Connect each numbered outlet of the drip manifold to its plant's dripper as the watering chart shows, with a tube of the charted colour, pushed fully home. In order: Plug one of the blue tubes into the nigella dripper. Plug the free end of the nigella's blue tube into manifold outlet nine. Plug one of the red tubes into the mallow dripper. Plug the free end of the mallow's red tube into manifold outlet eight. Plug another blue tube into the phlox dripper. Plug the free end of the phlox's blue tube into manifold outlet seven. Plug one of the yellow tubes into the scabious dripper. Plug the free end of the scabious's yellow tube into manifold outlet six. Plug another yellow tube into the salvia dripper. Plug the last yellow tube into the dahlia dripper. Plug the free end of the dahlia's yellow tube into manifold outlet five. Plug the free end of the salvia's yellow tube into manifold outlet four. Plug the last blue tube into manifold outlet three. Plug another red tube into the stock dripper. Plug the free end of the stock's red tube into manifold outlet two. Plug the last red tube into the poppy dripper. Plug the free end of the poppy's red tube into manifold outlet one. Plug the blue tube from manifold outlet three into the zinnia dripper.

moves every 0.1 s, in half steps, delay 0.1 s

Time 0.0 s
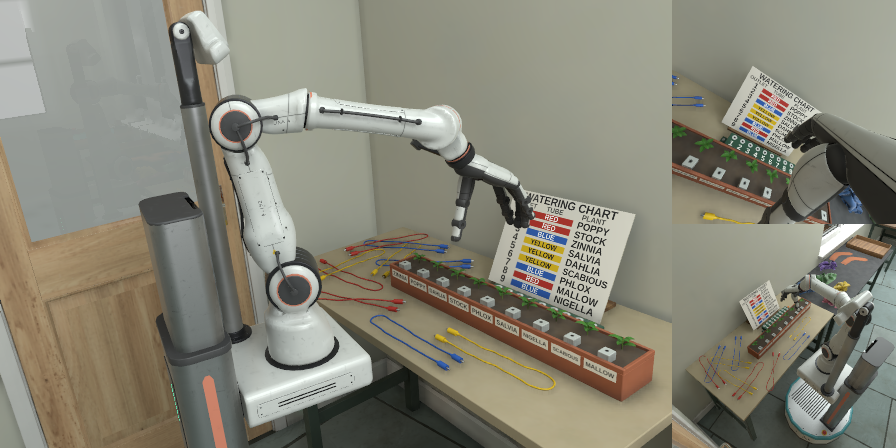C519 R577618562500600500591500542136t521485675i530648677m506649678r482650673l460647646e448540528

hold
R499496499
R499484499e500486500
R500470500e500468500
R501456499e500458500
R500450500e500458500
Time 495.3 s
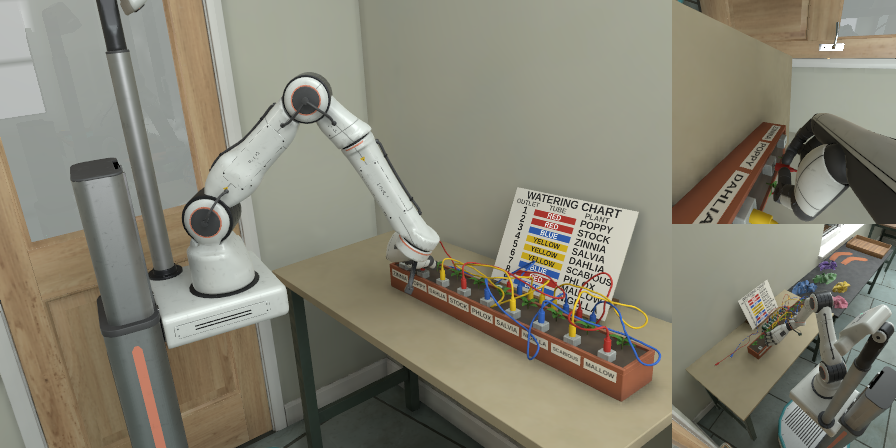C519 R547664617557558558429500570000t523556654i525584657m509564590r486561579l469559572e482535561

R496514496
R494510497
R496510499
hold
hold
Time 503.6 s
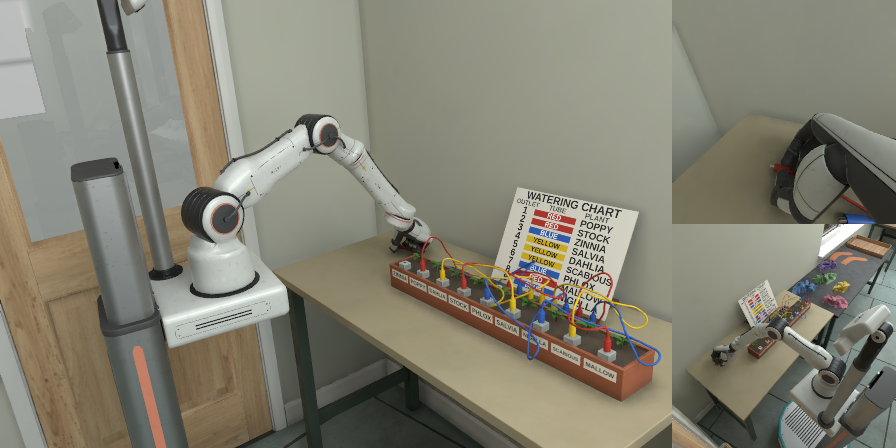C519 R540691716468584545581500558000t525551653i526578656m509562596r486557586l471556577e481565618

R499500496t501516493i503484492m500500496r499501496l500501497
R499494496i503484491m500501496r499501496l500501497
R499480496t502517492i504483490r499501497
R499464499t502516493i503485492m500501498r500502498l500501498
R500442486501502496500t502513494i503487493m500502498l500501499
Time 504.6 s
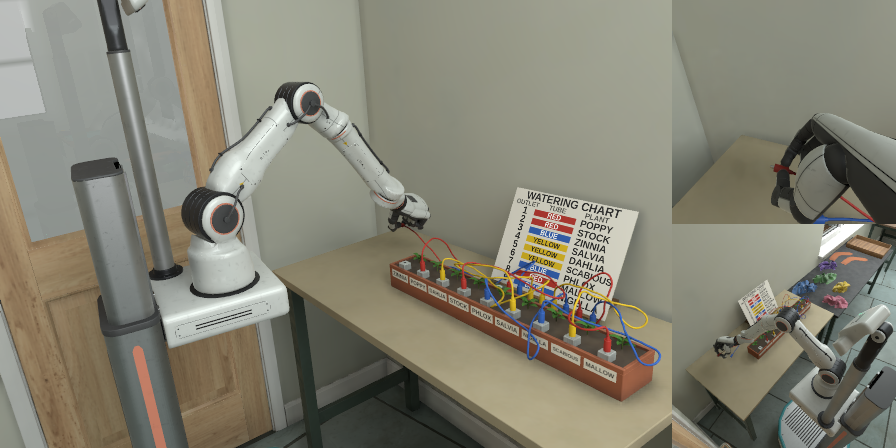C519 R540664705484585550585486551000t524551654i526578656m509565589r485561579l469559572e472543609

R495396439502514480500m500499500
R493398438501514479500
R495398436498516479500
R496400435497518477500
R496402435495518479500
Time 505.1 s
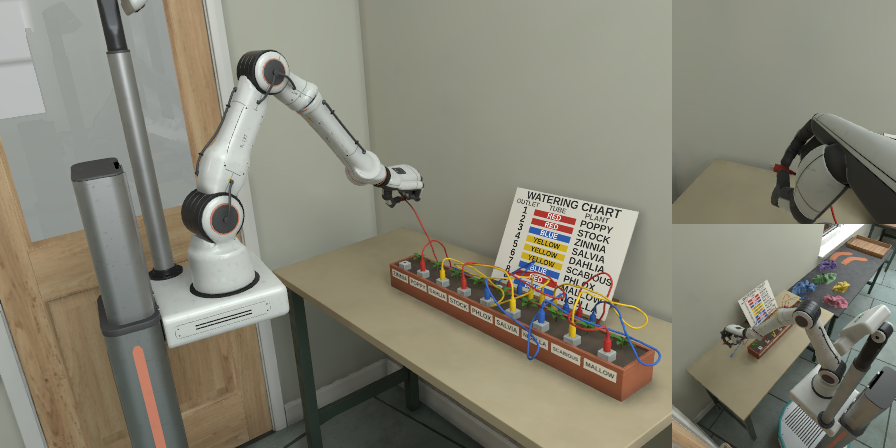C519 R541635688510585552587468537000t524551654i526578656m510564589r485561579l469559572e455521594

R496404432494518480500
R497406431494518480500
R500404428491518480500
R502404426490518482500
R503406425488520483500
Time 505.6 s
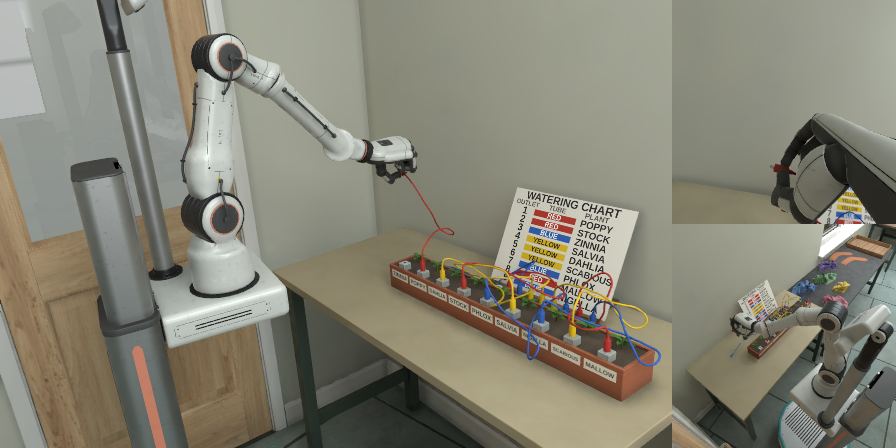C519 R542609669534583544585452524000t524551654i526578656m510564589r485561579l469559572e434510578

R506412422487520485500
R507416421487518487500
R511418416486518489500
R515424409483518492500
R520434405483518495500
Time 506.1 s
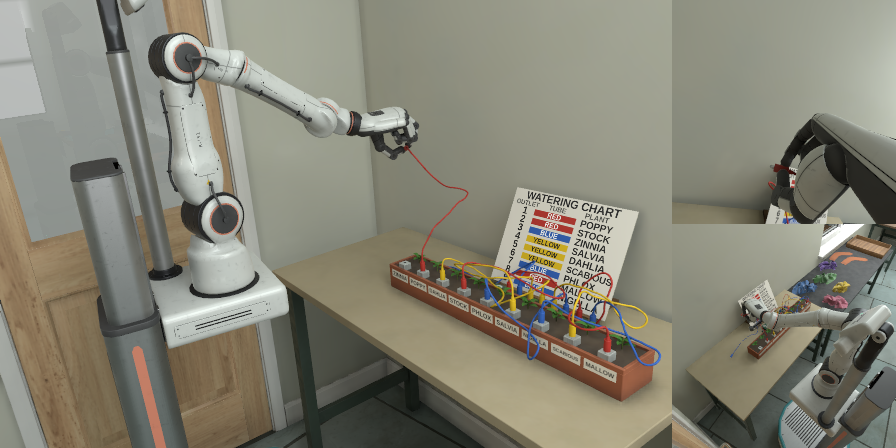C519 R544586647551582527582444515000t524551654i526578656m510564589r485561579l469559572e415508562

R521444401482518496500
R525456396480518498500
R531468393480518500500
R535480389479518502500
R535490389477518503500
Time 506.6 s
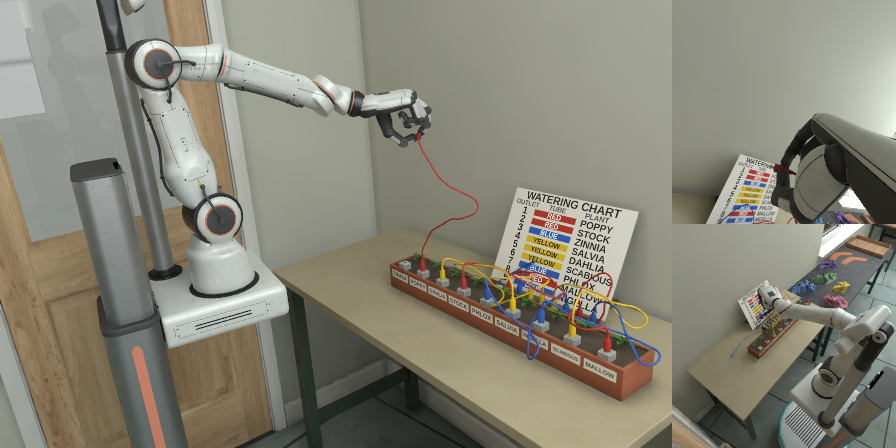C519 R550574618555584506583445511000t524551654i526578656m510564589r485561579l469559572e404509555

R536498388479518505500
R539506390480516506500t504518491
R543516392479516507500
R549524395478516509500
R556530404478514509500
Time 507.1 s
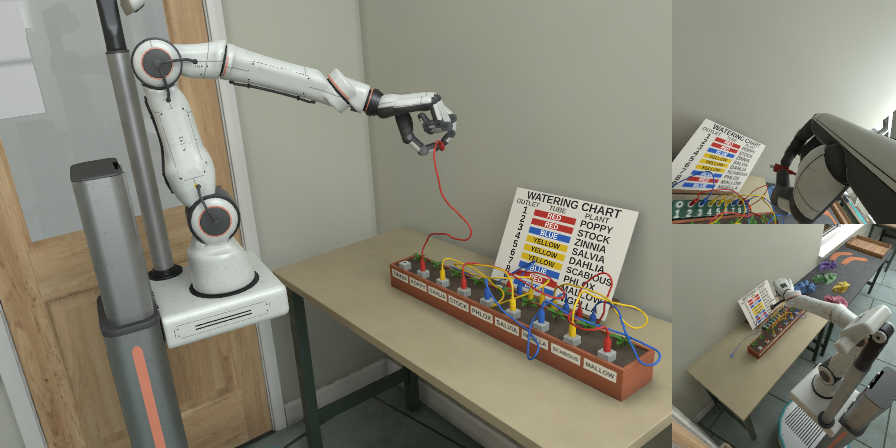C519 R560576587548586483588452509000t525551654i526578656m510564589r485561579l469559572e405509559

R568540413479514510500
R577552427479514513500
R583562443479512513500
R584572465478510512500
R583582489478508512500
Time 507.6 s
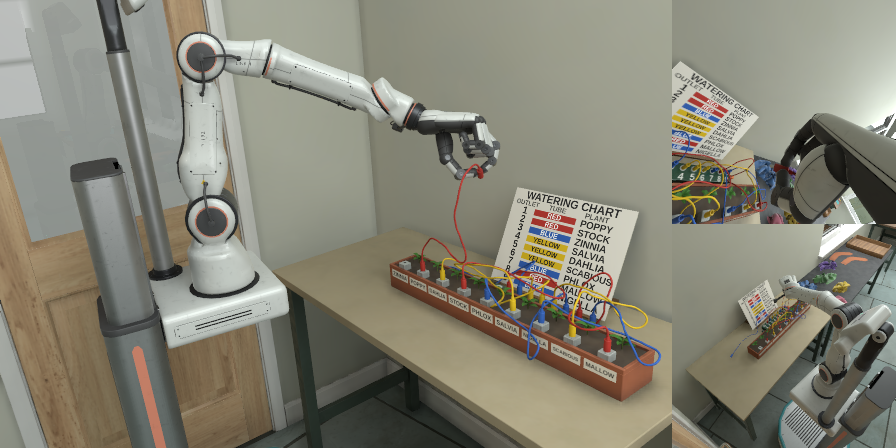C519 R579591566534587463594466506000t525551654i526578656m510564589r485561579l469559572e428508566

R577590513479508513500
R567594534480506512500
R552594550482504510500
R538594564483504509500
R528594572483502509500
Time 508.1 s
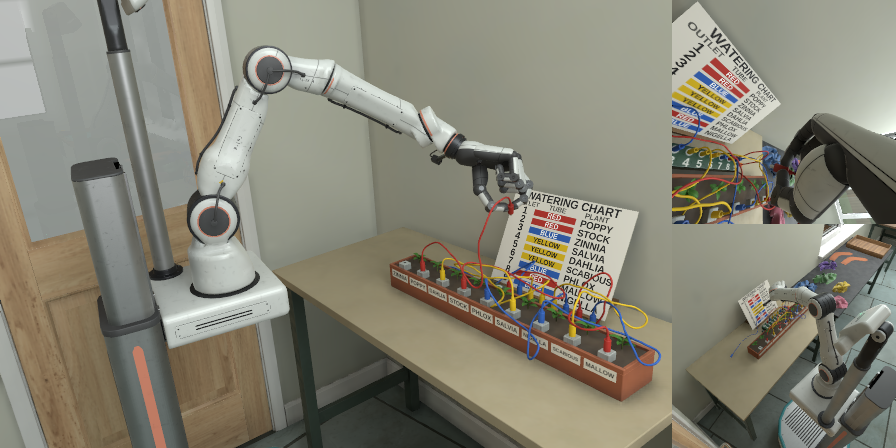C519 R597616572518583447598481504000t525551654i526578656m510564589r485561579l469559572e460519575

R518594576486502509500
R511596575486502509500
R504600573486502509500
R498602568489500509500
R495602562490500507500
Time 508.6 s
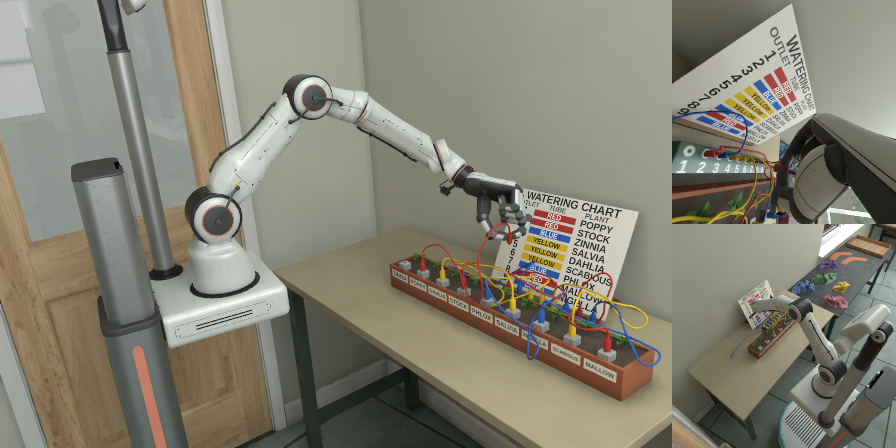C519 R600642591508576436600492503000t525551654i526578656m510564589r485561579l469559572e479538590

R491598555492500506500
R489592548492500506500
R491574536493500504500
R492564526496500504500
R495542517t504516493i503485492
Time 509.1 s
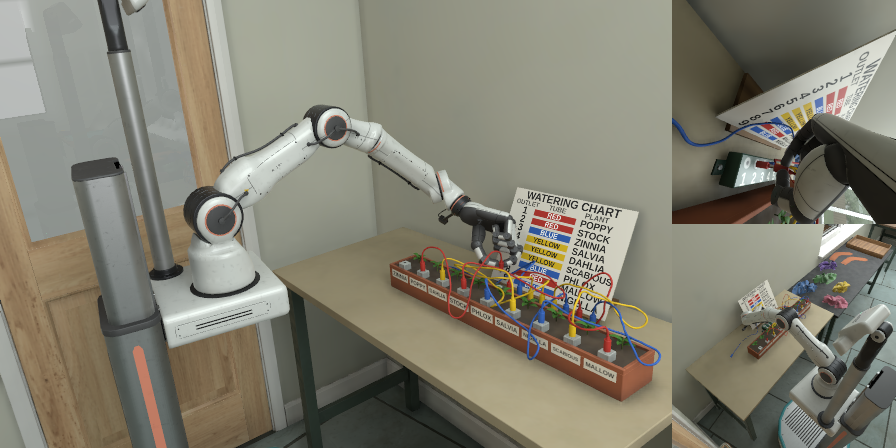C519 R598667604502571429600499502000t525551654i526578656m510564589r485561579l469559572e488558603

R496518507t504512495i502489494m500501500r500501499
R497502500
R499498499500500500500t503508497i501492496
Rt502507497
hold
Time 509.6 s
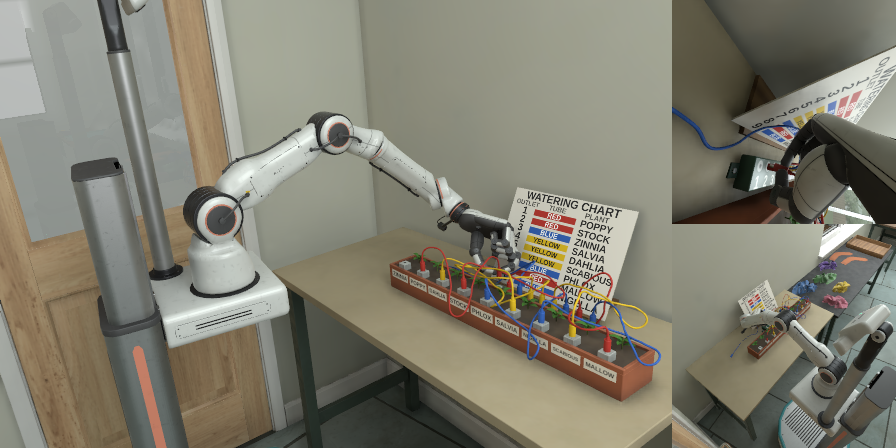C519 R598671606501570429600500502000t527551654i526578657m509565589r486561579l469559572e489563605

hold
R497506497
R497514494t501507497i501493496m500499500
R497518492
R497516492t501506498i501494497
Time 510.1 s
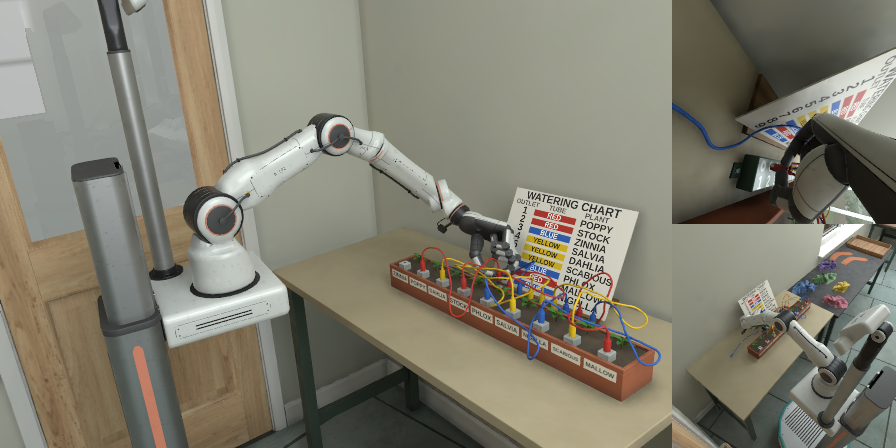C519 R597673605501570429600500502000t527551654i526579657m510564589r486561579l469559572e490564605

R497514494
R497512497
R500506497
hold
R500500500
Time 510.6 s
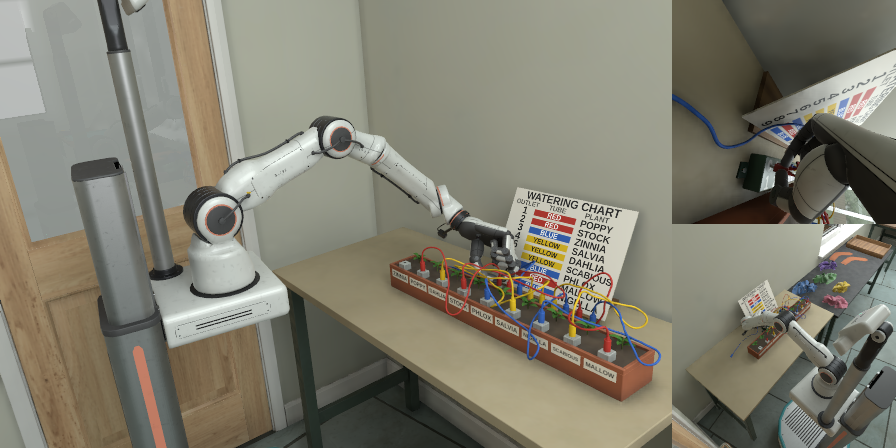C519 R597676605502570429600500502000t527551655i526578657m510564589r486561579l469559572e491566605

R500502503
R497502506t501507497i501493496
R496502507t501509496i501492495
R497504509t502510496i502491495
R497504509t502511495i502490494
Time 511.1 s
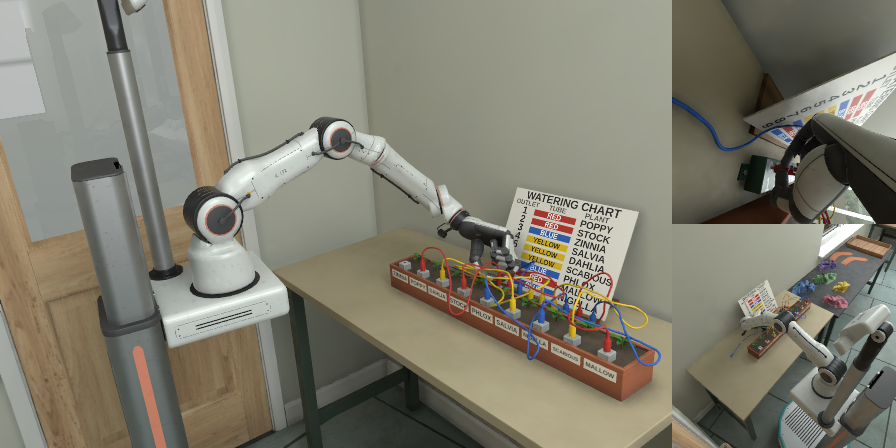C519 R597676606502570429600500502000t526551655i526578657m510564589r486561579l469559572e491566606

Rt502513494i502488493
hold
hold
hold
R496504501t503520489i504481488m500500501r500500501l501500501
R494506503t504526485i505476484
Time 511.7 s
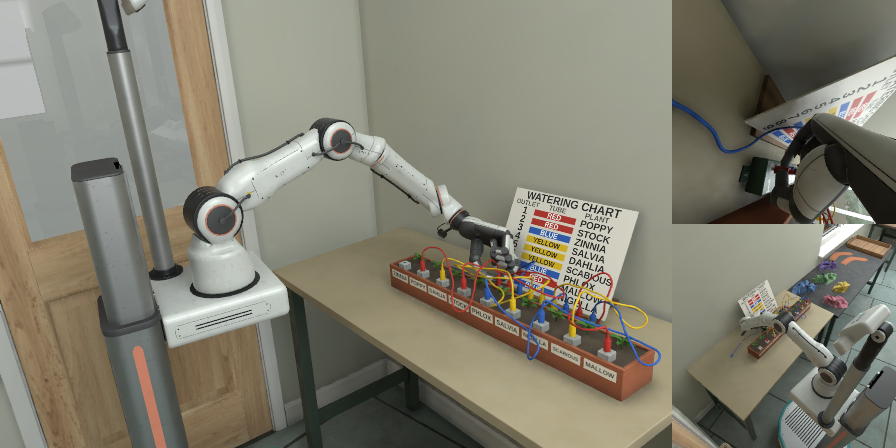C519 R597677607502570429600500502000t526551655i526578657m510564589r486561579l469559572e491567606

R494508503t504527484
R492512503t504528484i505474483r500500499
R490514502l500500499
R490514499
R492514500i506473481
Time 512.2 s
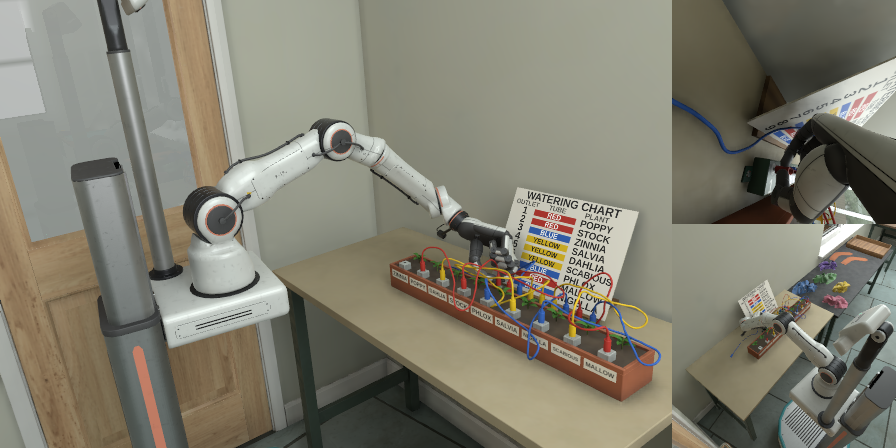C519 R597677607502570429600499502000t525552655i526579658m510564589r486561580l469559572e491567607

R490516502
hold
R490516499
hold
Rt504527484m500500499
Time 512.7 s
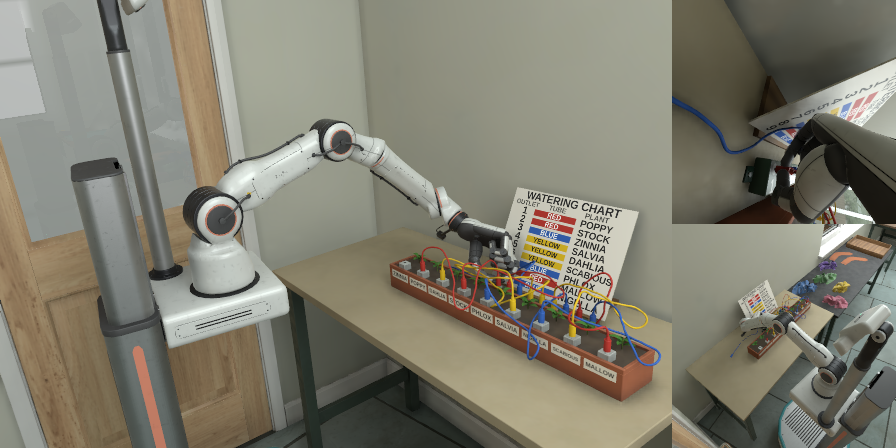C519 R597678607502570429600499502000t524552655i526579658m510564589r486561579l469559572e491568607

hold
hold
R490518499
R489520497
R489520497
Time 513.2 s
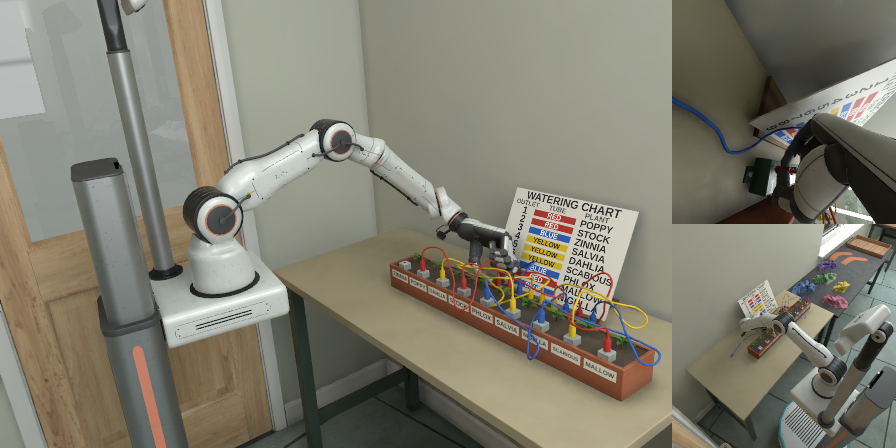C519 R597678607502570429600499502000t524552655i526580658m510564589r486561579l469559572e491568607

R487516499
R487520499
R486522497
R487524499
R486524500
R487524499
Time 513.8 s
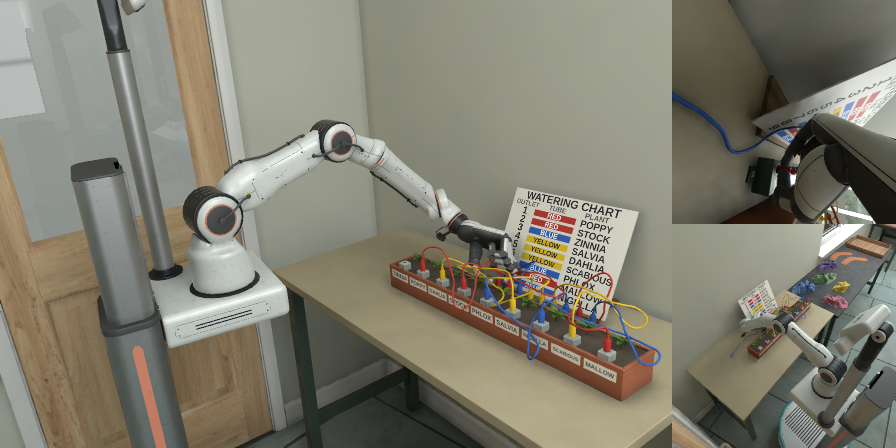C519 R597679607502570429600499502000t523553654i526580658m510564589r486561579l469559572e491568607

R486524497
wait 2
R489518497
R493512499
R496506499
R496502499t505520489i505478486
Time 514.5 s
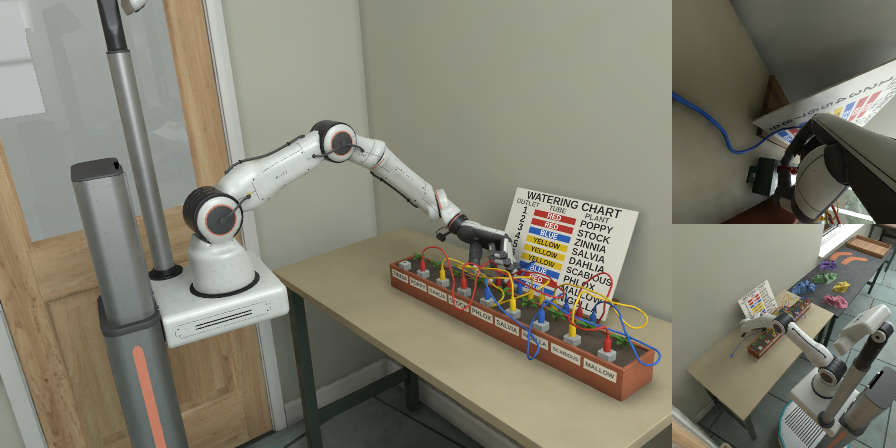C519 R597680607502570429600499502000t522553654i526581658m510564589r486561579l469559572e491569607

Rt501507497i501492496
R496502499t500499500i500501500
hold
Rt500497500i500502500
Rt500497500i500502500
R499498499t500497500i500503500
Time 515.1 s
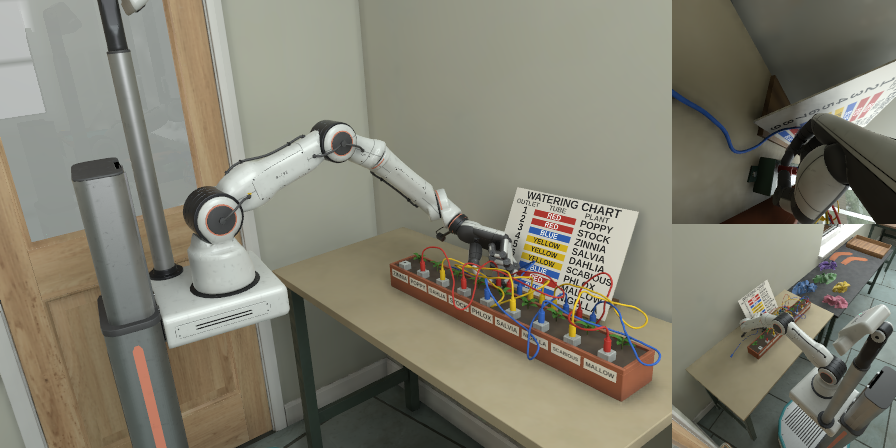C519 R596680607502570429600500502000t522552654i525582658m510564589r486561579l469559572e491569607

Rt500499500i499503500
hold
Rt501500500i500501499m500498507r500498506l501498505
Rt502498500i500501499m500499508r500498505l500498504
Rm499501510r500497509l501498508
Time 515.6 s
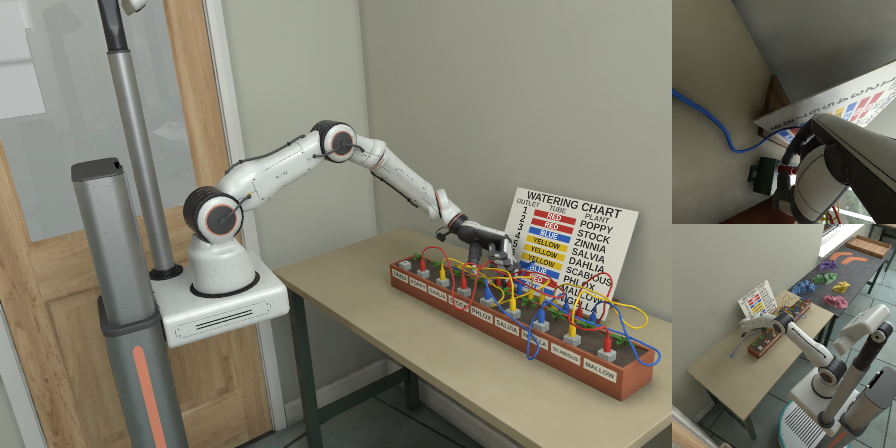C519 R596680607501570429600500502004t522549654i525586658m510563590r486560581l469559573e491569607

R499496499t501497500i500502499m499500509l501499504
R497484509m500500503r500500505
R496474518t500499501m500500503r500500503l500500502
R496468521m500500503r500500503
R495470520r500500503l500500502
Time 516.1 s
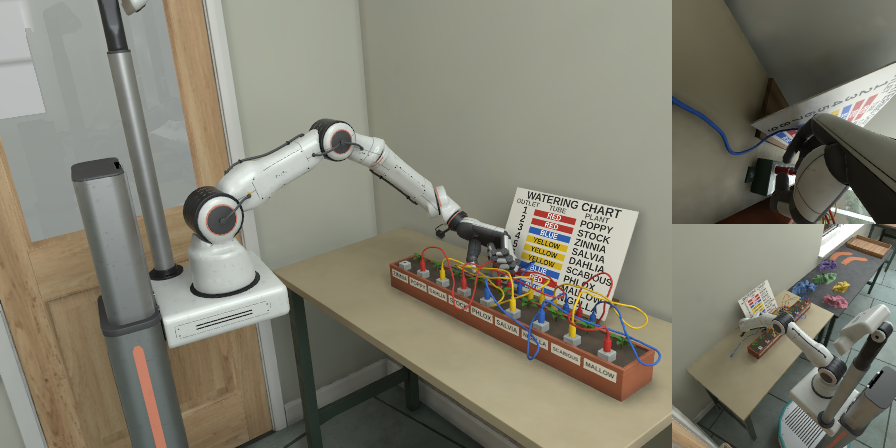C519 R596677609502570429600500502008t524546654i525588656m509562601r486558591l469556580e490567607

R495472520m500500502l501500502
R492470523503498500500t500497500i499502500r500500501l501500502
R477454533513492496500t500495500i499504500m500500501
R460438545524486490500l500499501
R450432549534480485500
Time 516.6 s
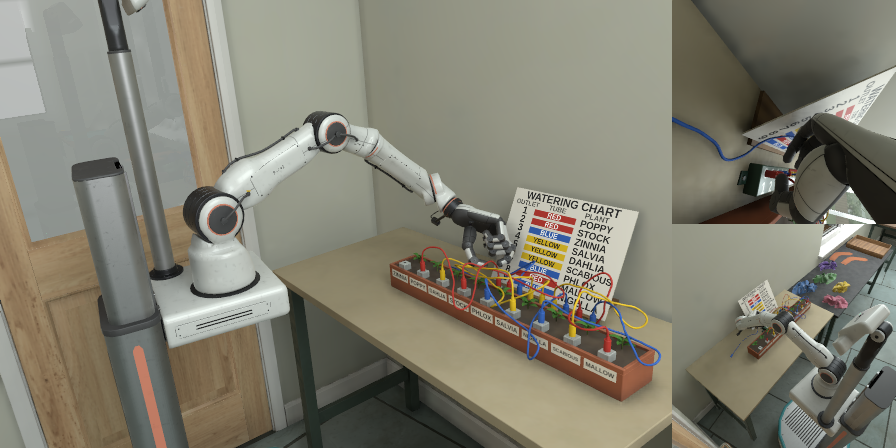C519 R594669617505573432600498505011t524544655i525590656m509562605r486557594l470556584e486560608

R449444550541474484500
R451458550544472487500
R458474543541476492500
R462486539537480494500
R468494536534482497500
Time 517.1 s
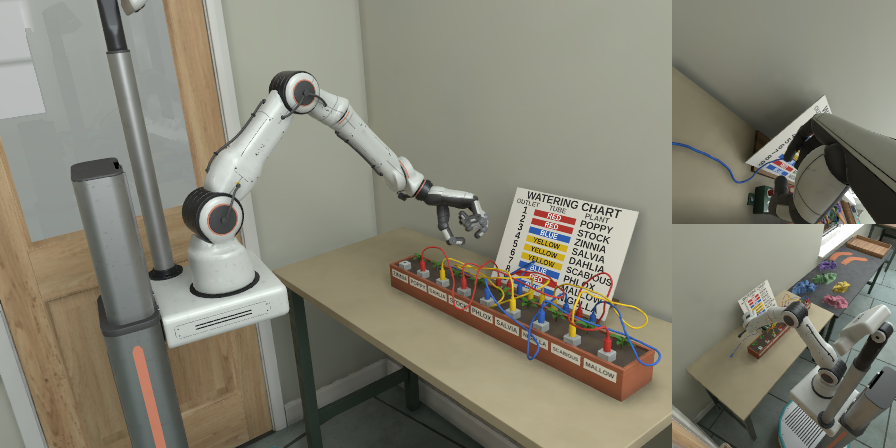C519 R583655633529589465595479524015t524541655i524592656m509562605r486557594l469555584e470534600

R471500536531482499500
R474502533530482501500
R472504534528482502500
R477504533527484504500
R478508534527484507500
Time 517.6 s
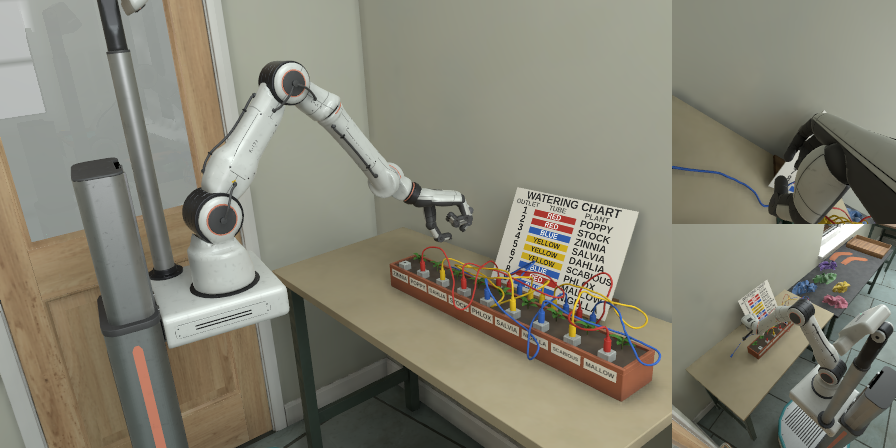C519 R575655645535594495589469533015t524541655i524592656m509562605r486557594l469555584e466528595

R475510534526482508500
R475510534524482509500
R475510534524482512500
R478510534523482517500
R478510537522482518500
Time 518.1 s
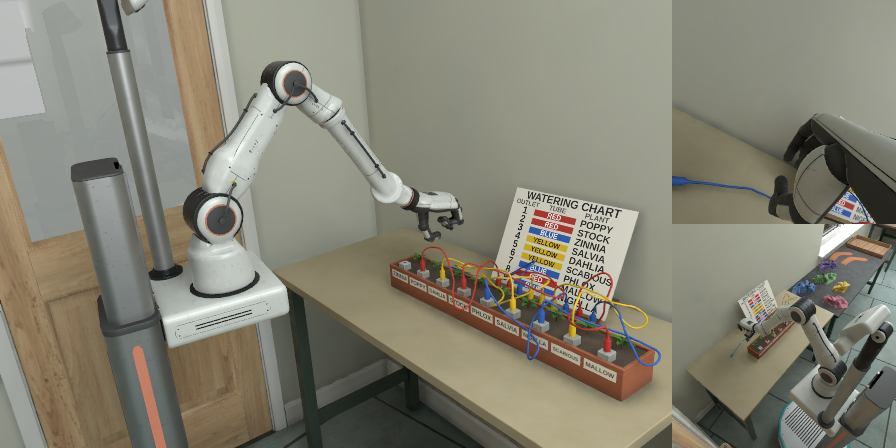C519 R569658657527594520586467540015t524541655i524592656m509562605r486557594l469555584e468529593

R479510536519482521500
R481514537516482521500
R481518537515484522500
R479524539513482527500
R484532537512482528500
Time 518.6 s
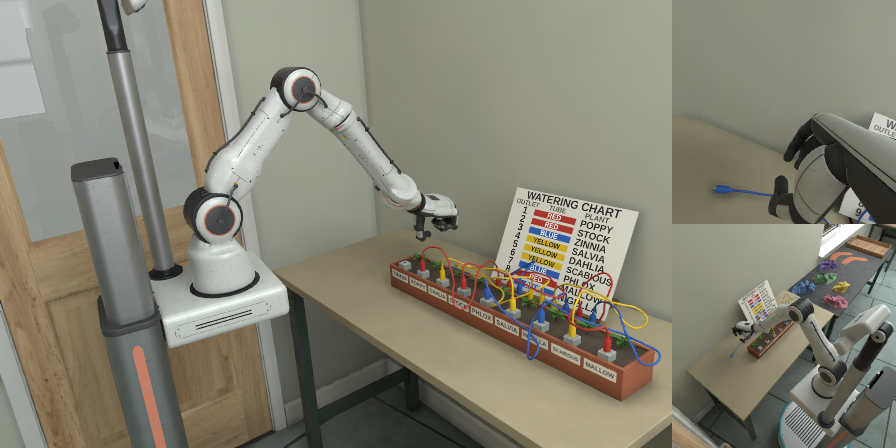C519 R562661669505593537584476549015t524541655i524592656m509562605r486557594l469555584e474533593

R488544536510482530500
R491554533508482530500
R493562530505482530500
R498560523505486524500
R500554517503492517500
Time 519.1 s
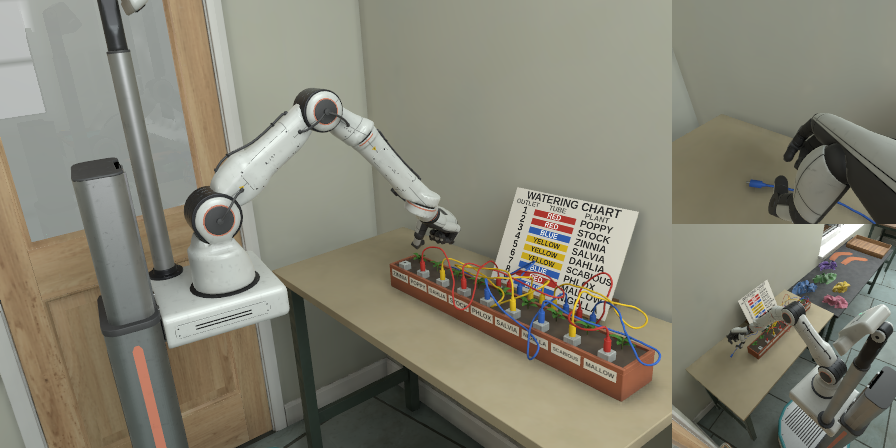C519 R557674679473587542578494562015t524541655i524592656m509562605r486557594l469555584e486549597

R500534508503496508500
R499514501
R501500499500500500500
hold
hold
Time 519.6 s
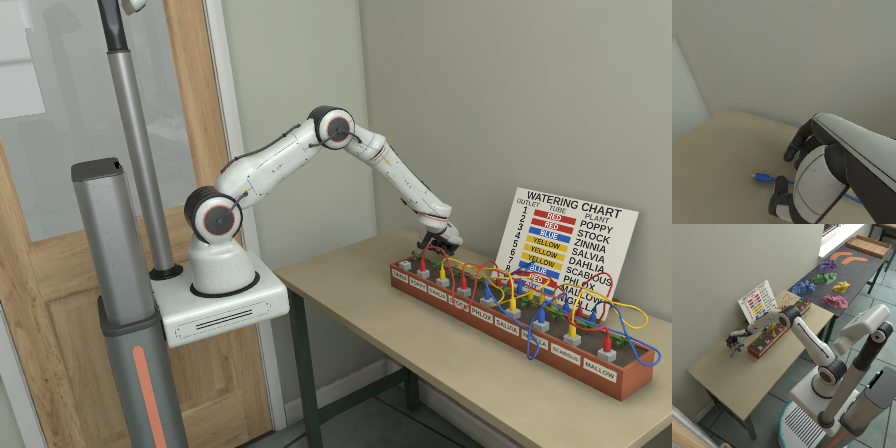C519 R556682682464584541575500566015t524541655i524592656m509562605r486557594l469555584e491558599

hold
R483510509501494499500
R469520520501486499500
R462524528500482500500
R468520525500484500500
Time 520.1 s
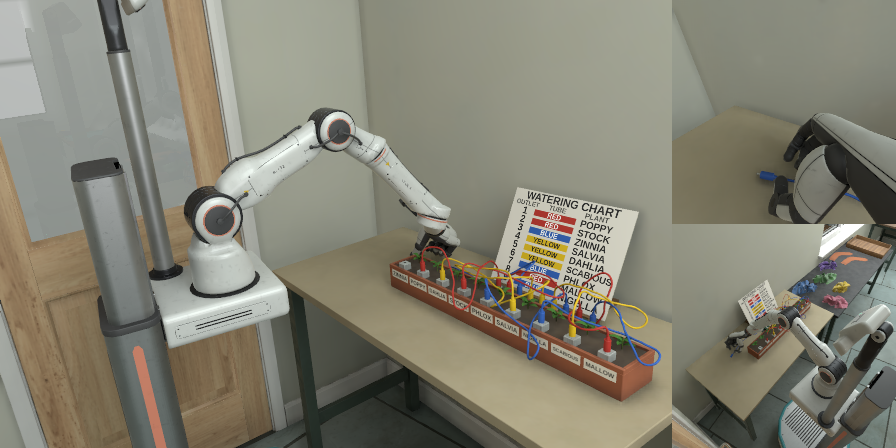C519 R553684684462584539572500570015t524541655i524592656m509562605r486557594l469555584e491560600

R479522513
R492522503
R500518497
R501512499
R500506497500500500500
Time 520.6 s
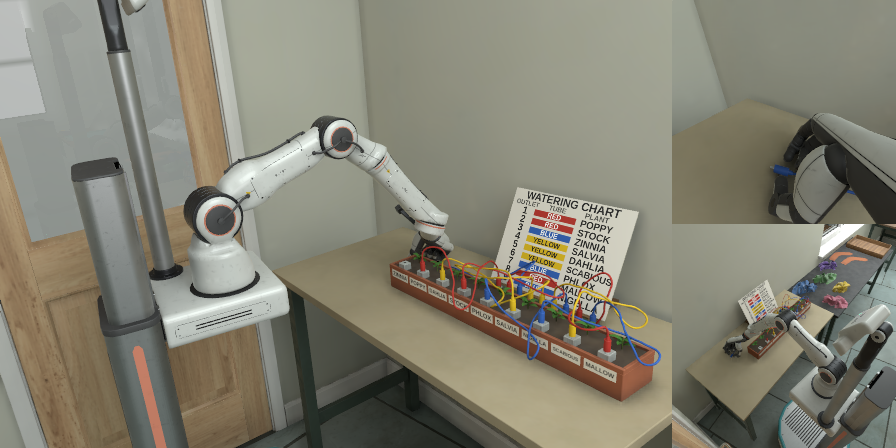C519 R548690688459584536566500575014t524541655i524592656m509562605r486557594l469555584e492566603

hold
Rt499507500i500496501
hold
R497506497i500496501
Ri500495500
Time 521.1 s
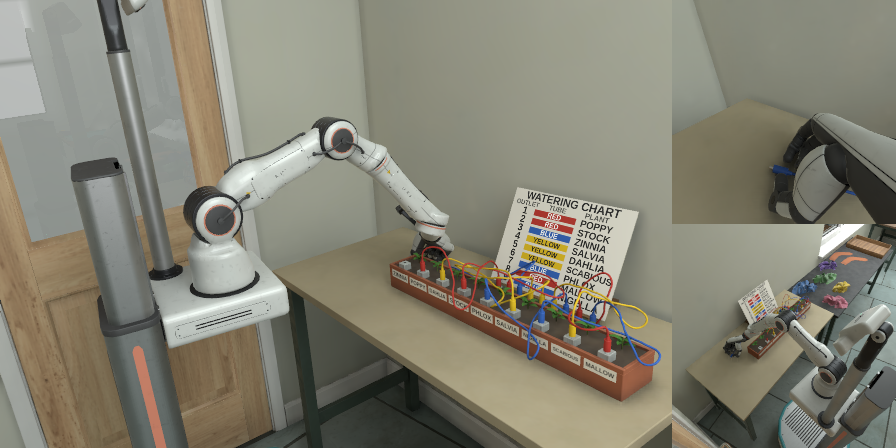C519 R549690688459584536566500575008t525546655i525589656m509562605r486557594l469555584e492566603

hold
Rt499501500i500495500
Rt499502500i500496500
Rt499503500i500496500
Rt499503500i500496500
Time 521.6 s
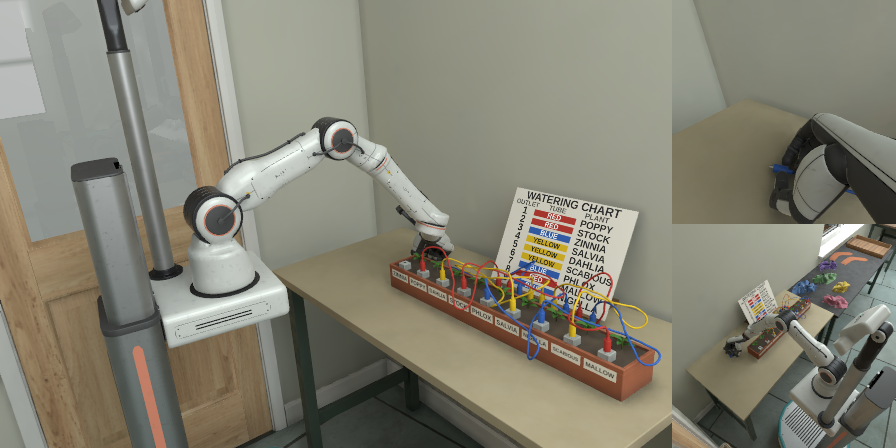C519 R549691688459584536566500575003t525548654i525583656m509562605r486557594l469555584e492566603

Rt499504501i500496501
Rt499501499i500499499
Rt500506497i501494497m500500497r500500497l501501498
Rt500512494i502489493m500499495r500500496l501501496
Rt501513494i503488493r500500496
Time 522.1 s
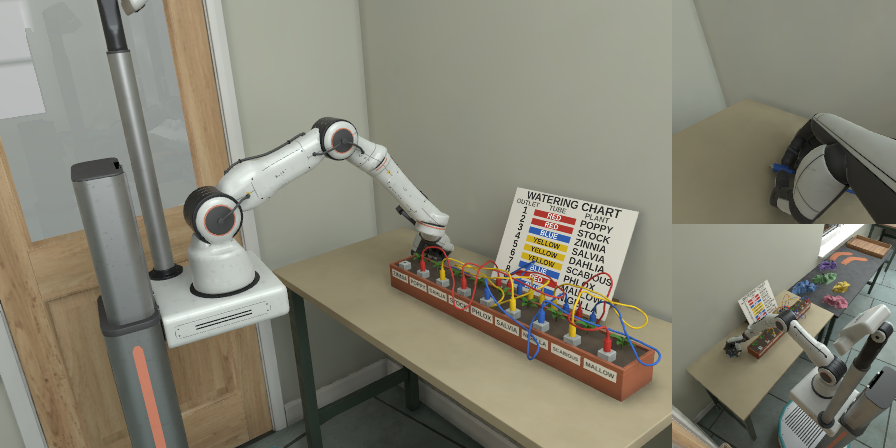C519 R549691688459584536566500575000t525550654i526581656m509562604r486557593l470556584e492566603

Rt501514495i503488494m500500495r500500496l501501496
Rm500500495r500500496l501501497
Rm500500496r500500496l501501497
Rm500500496r499501496l500501497
Rm500500496r499501496l500501497
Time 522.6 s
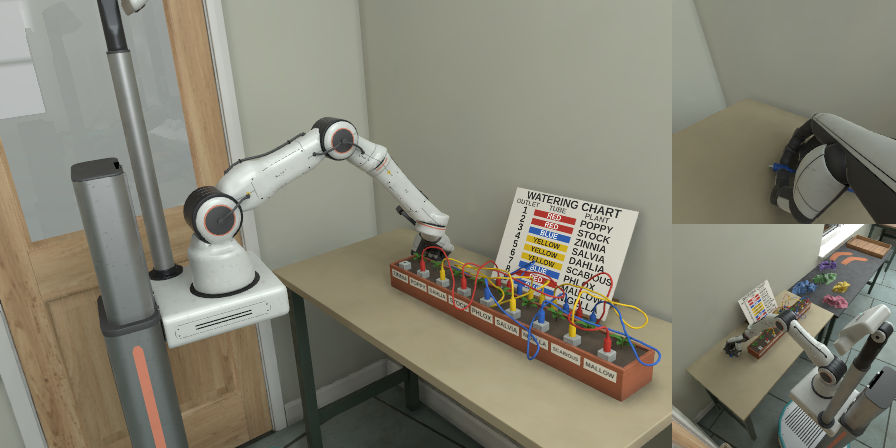C519 R549691688459584536566500575000t526552654i528580656m509561596r486557586l470557578e492566603

R497500500t501515493i501485492m500500496r500501496l500501497
R497492500t501516492i501484491m500501497r500501497l500501497
R497480497t501517492i501483491m500502498r500502498
R499464499t501513494i502487494m500502498r499502498l500501498
R491440494501494493500t501509496i502491496m500501497r499502498l500501498
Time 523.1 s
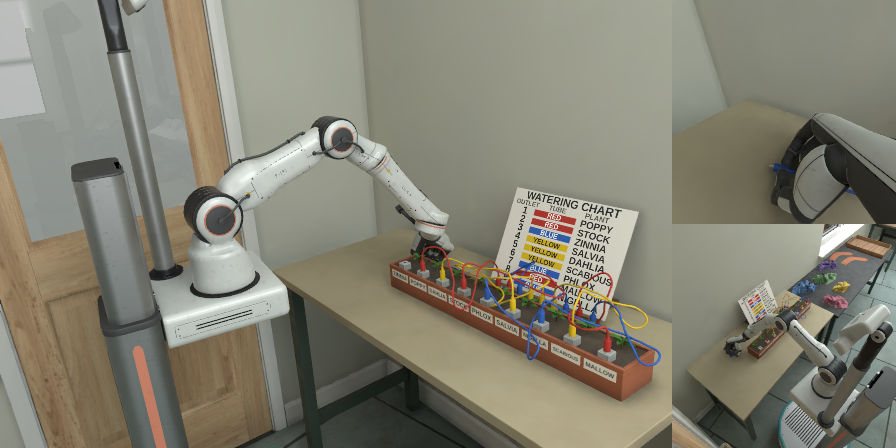C519 R549690688459584536566500575000t525552654i526579655m509562591r486559581l469559573e492565603

R479416488502482480500m500501498l500500499
R469400481504472467500t501509496i501492496r500502499
R466402478502466460500t501511495i501490495m500500501r500501500
R467412474501462456500t502512494i502488494l501500501
R468422467501460453500t502514493i503487493
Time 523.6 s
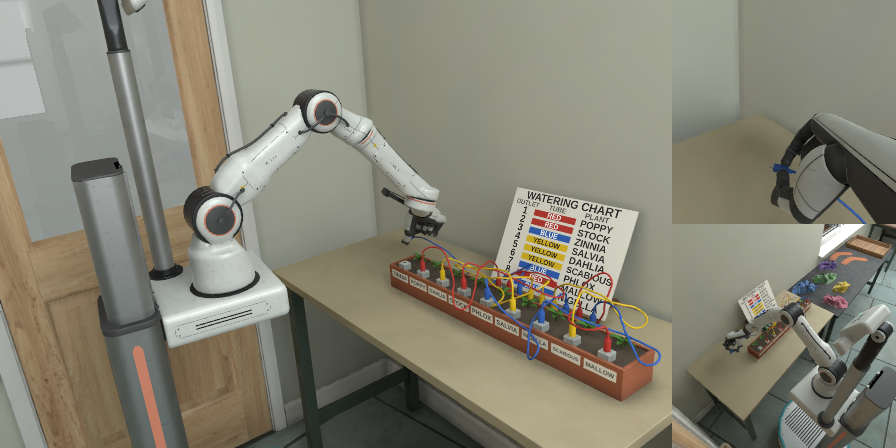C519 R544668684473591532551485585000t525552654i526579656m509564588r486561579l468560571e482545598

R471432458503460453500t502516492i503485492
R472444451502460455500t502518491i503484491
R474454444502460455500
R474458438502460455500
R475462437502462455500
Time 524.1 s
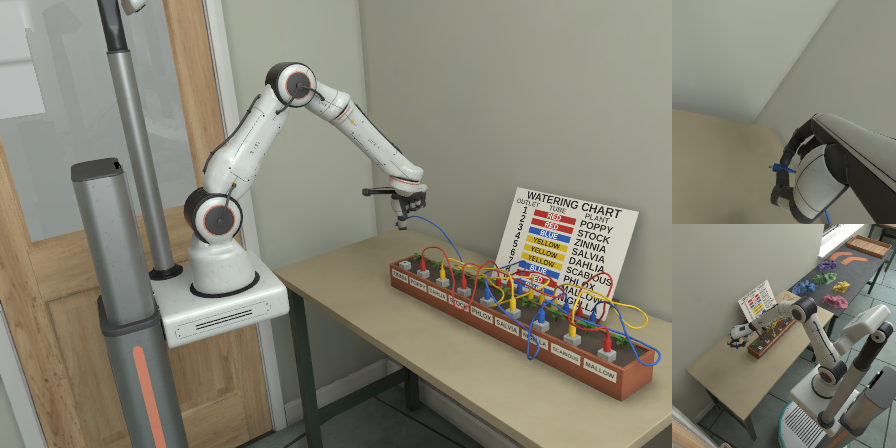C519 R538651673507595529507470595000t525552654i529579656m509564589r486561579l469560572e469528589

R476466433502462455500
R476474430502462455500
R479482427501462453500
R487500427501462453500
R493518424501462453500
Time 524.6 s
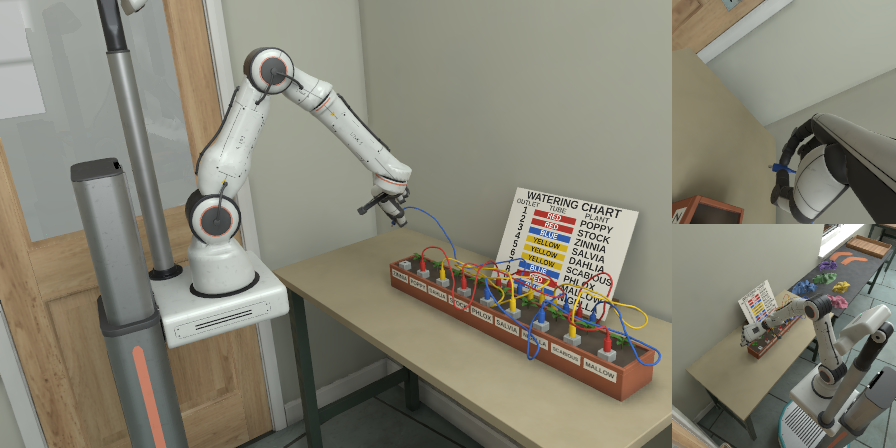C519 R533642655537584539462476589000t525552654i529579656m509564589r486561579l469560572e459519578

R500540431501466459500
R507556440499470463500
R513562452500478472500
R512554462498486482500t503518490i500483490
R508538474497492489500
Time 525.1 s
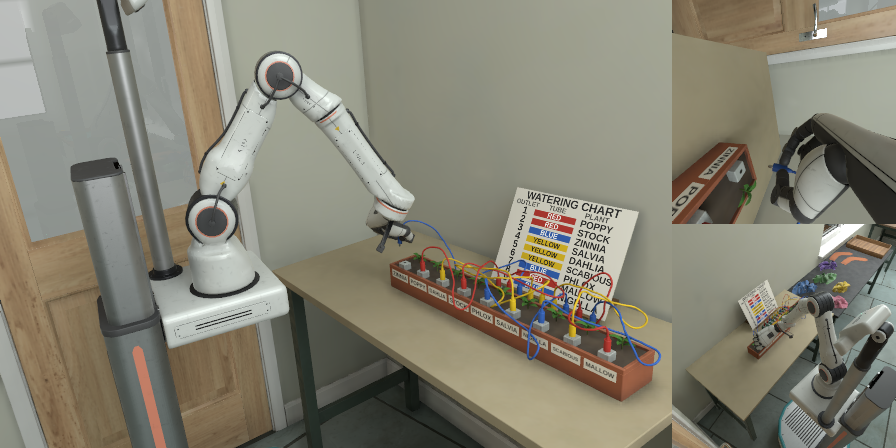C519 R535650640552567552433494574000t525552654i529579656m509564589r486561579l469560572e468523573

R503516489497496494500
R500504497
Rt503517491i496484490
Rt503513493i495488493m500501499r500501499l500500499
R497498497t503509495i497492495
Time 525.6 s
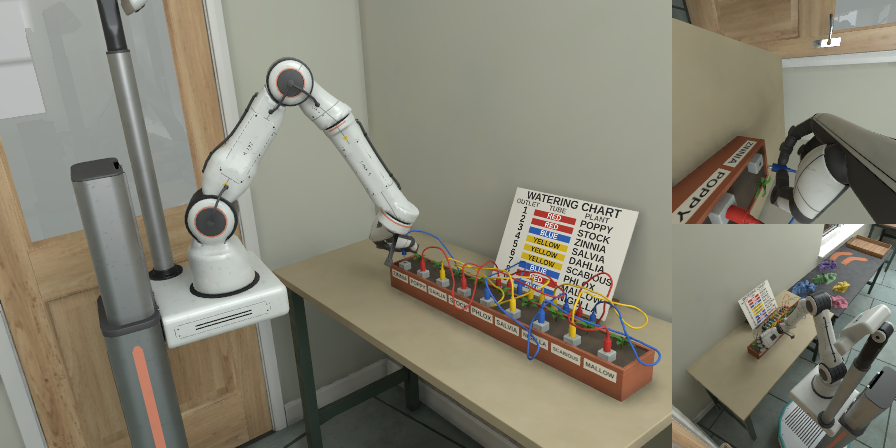C519 R537657636554564555429500570000t525552655i530579656m509564589r486561579l469560572e472526572

Rt503511495r500500499
Rt502508496i501494497l501500500
Rm500499500l501500501
Rt502508497
hold
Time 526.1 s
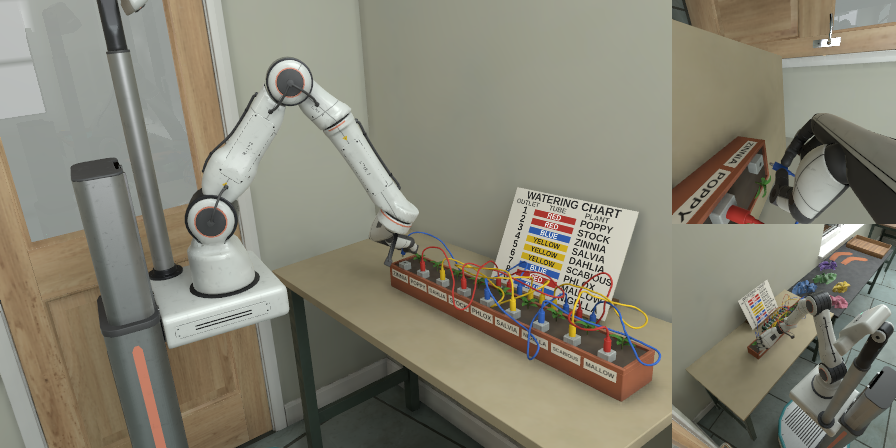C519 R537657636554564554429500570000t527552654i526579656m509565588r486562579l469560571e472526572

hold
hold
R497498500
R499500501
R501506501t501507497i501494497m500500501r499500500
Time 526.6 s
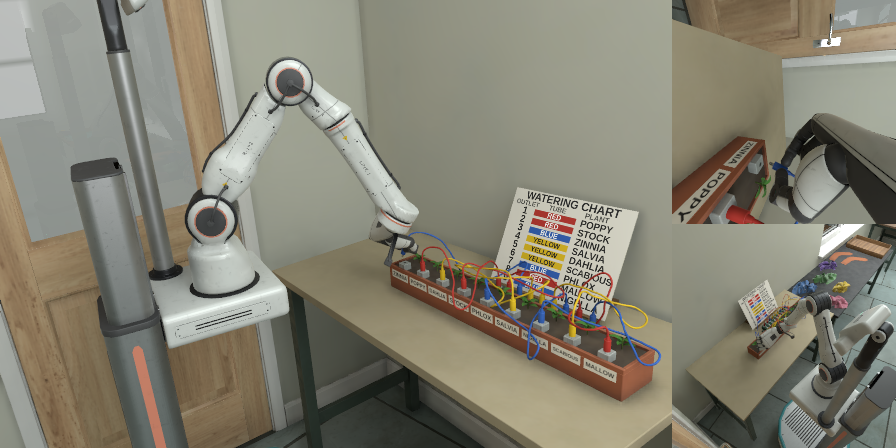C519 R536657636554564554429500570000t527552654i526579656m509564588r486562579l469560572e472526572

R504512501t500506497
R507516501i501495498
R504514501
R503512500
R500510500
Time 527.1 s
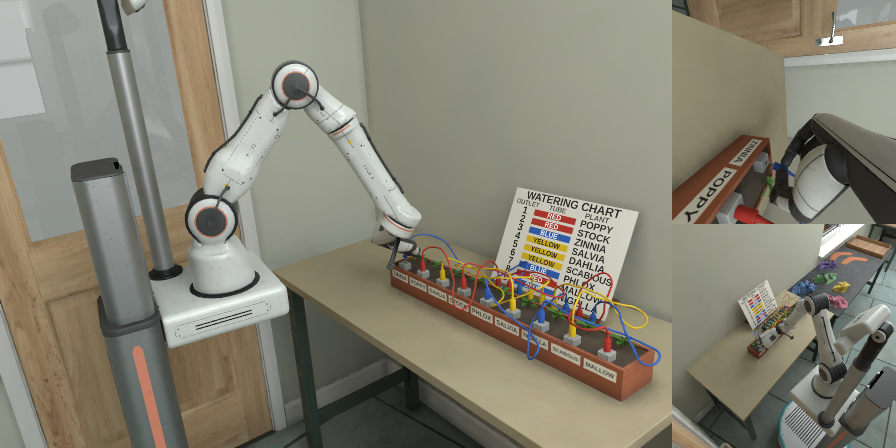C519 R538661636554564554429500570000t527552654i526580657m509564589r485561579l468560572e475528572

R499504501
R497500503
R499500501
R497502500
R494502494
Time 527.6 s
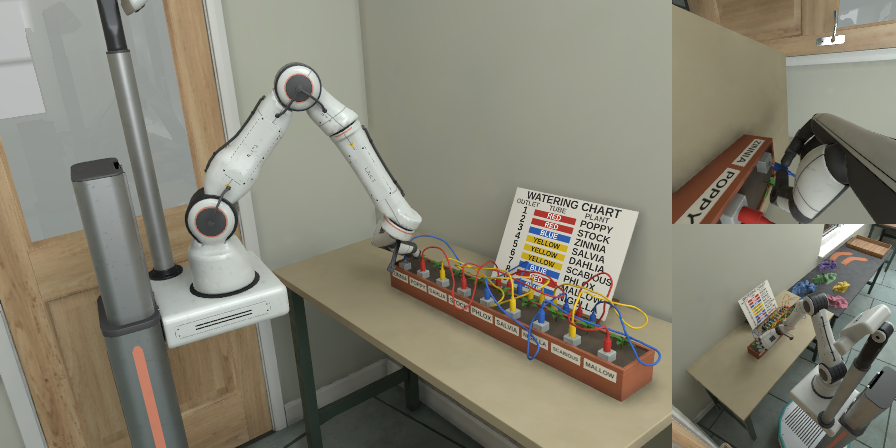C519 R538662637554564554429500570000t527552654i526579657m509564589r485561579l468560572e476530573

R491502492
R491502492t501507497i501493497
R490502493t501508496i501492496
R491502492t502510495i502491495
R491502492t502511494i502489494
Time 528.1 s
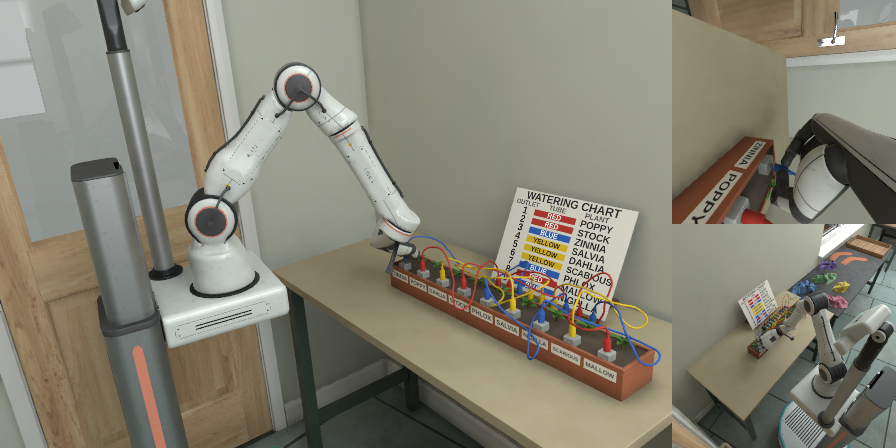C519 R537663636554564554429500570000t526552654i526580657m509564589r485561579l468560572e476529572

Rt502512494i502488493
hold
hold
Rt503513494
hold
hold
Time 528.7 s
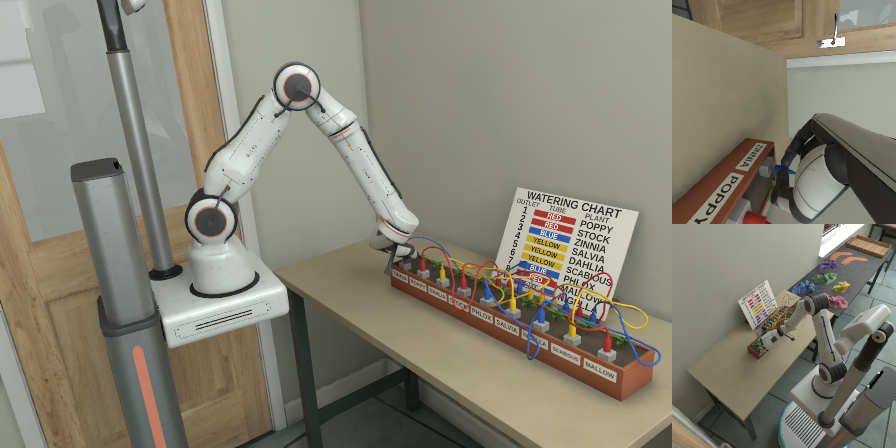C519 R536663635554564554429500570000t526552654i526580657m509564589r485561579l468560572e475529572

hold
hold
hold
R496500496
R494502497t503519490i504482489m500500501r500500501l501499501
R494506497t504525485i505476484
